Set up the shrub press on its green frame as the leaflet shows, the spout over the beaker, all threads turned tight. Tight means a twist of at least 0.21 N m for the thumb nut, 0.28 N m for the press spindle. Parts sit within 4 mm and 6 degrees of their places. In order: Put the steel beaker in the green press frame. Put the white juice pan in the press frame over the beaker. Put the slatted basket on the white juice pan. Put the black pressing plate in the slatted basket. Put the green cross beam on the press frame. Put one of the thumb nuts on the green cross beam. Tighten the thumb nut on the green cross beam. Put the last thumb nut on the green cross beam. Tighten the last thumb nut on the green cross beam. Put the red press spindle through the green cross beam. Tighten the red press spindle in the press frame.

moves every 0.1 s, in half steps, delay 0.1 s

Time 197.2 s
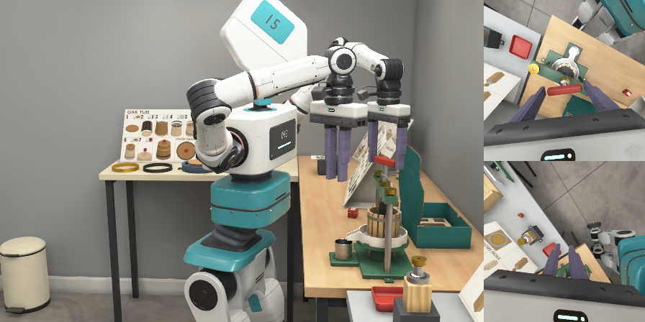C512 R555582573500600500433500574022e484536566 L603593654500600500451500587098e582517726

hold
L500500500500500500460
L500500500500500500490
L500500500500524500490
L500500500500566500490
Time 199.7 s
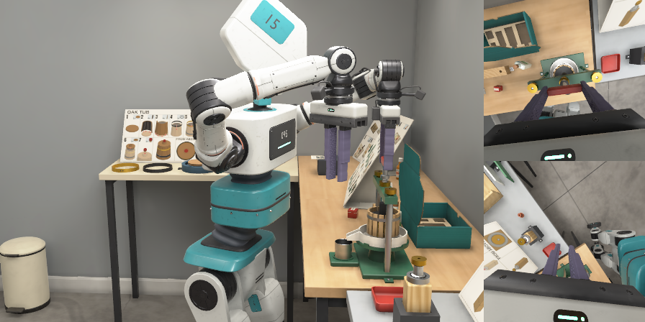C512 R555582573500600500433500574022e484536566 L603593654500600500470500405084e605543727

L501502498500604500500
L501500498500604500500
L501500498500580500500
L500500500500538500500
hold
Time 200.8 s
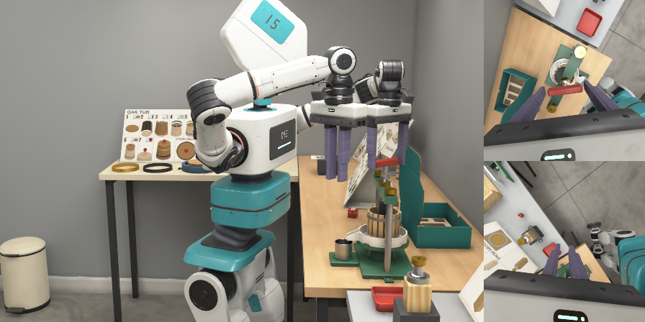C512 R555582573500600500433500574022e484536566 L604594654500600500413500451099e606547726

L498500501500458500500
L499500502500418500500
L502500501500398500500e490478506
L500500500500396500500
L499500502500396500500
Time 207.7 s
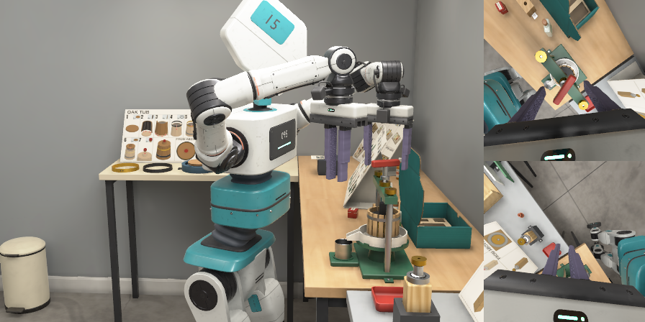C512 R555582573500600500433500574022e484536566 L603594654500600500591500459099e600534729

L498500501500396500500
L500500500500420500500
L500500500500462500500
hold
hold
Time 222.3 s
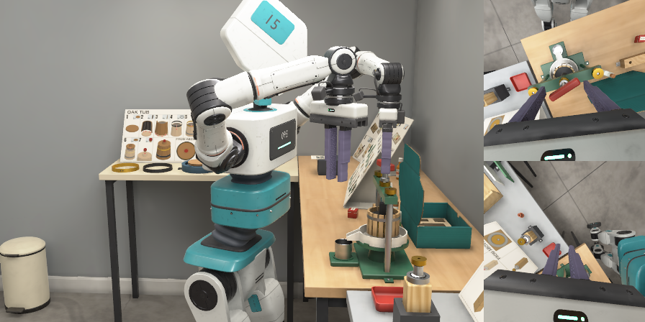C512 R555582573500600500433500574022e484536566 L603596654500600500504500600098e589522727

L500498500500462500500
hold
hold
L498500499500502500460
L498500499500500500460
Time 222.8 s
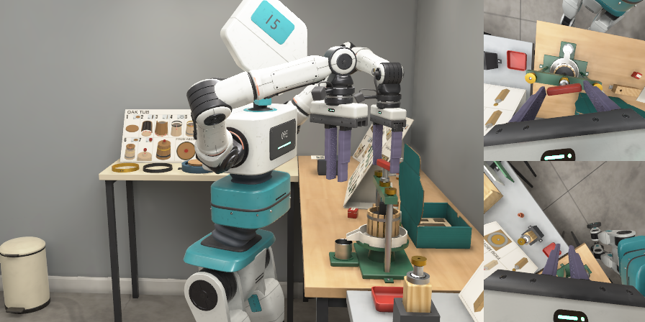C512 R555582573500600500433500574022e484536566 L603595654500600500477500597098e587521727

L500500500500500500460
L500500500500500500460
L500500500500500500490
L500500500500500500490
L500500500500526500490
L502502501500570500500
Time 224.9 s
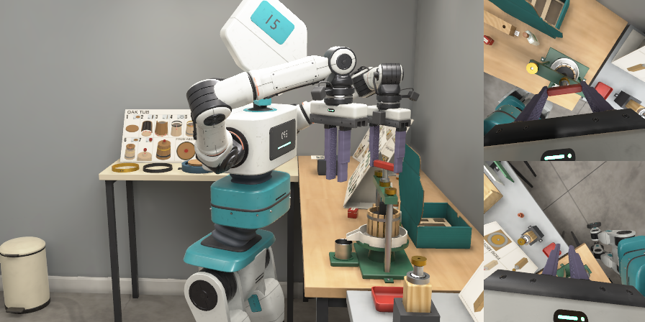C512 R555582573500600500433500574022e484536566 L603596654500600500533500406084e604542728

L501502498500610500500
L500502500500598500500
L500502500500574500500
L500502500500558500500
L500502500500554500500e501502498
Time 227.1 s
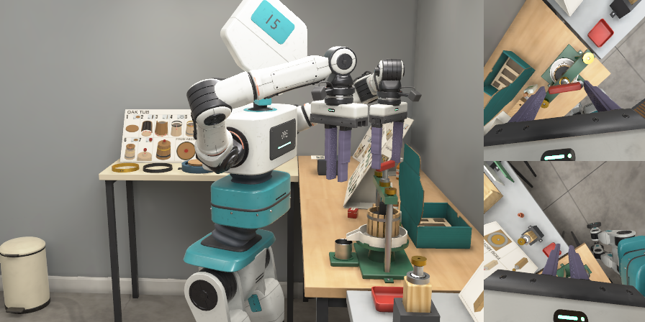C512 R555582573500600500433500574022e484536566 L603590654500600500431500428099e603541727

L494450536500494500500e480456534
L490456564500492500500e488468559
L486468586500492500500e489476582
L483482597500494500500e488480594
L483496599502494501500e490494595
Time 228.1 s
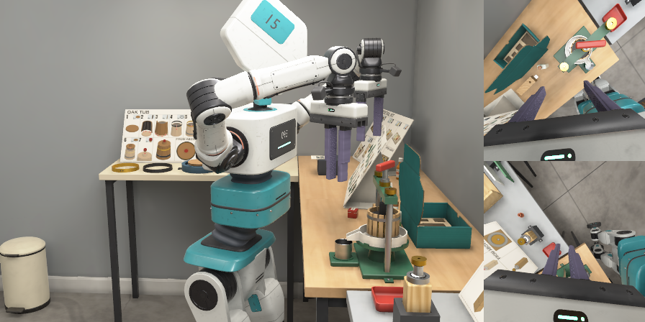C512 R555582573500600500433500574022e484536566 L597579688500600500438500421099e598535760

L500500500
hold
hold
hold
hold
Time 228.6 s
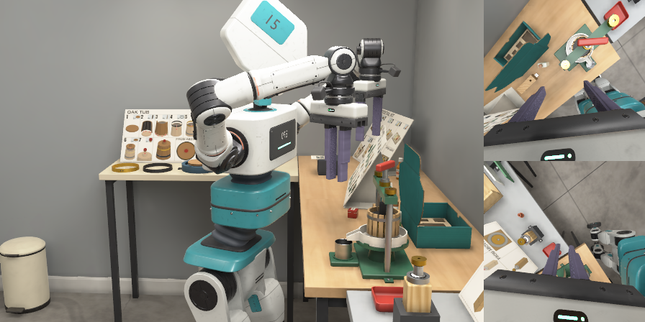C512 R555582573500600500433500574022e484536566 L597579689500600500438500421099e598535760

hold
hold
hold
hold
hold
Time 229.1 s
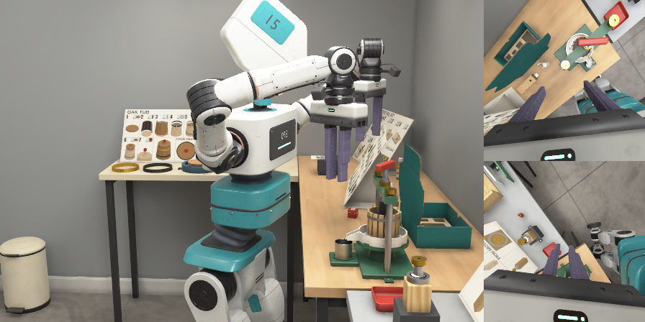C512 R555582573500600500433500574022e484536566 L597579689500600500438500421099e598535760

done
